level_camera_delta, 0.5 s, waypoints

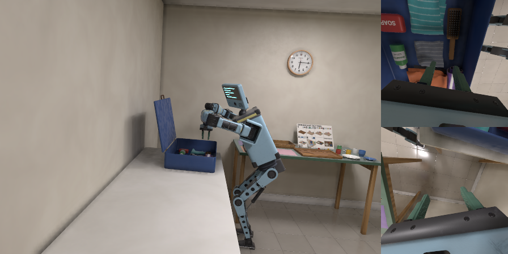R 206 422 2771, 0 100 0, -94 0 -35, 76. L 168 476 2409, 0 100 0, 96 0 -29, 42. Base. Camera 662, 1 16 99, 100 -6 0

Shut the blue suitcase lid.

R500500500 L460384427492558537500 B500500500
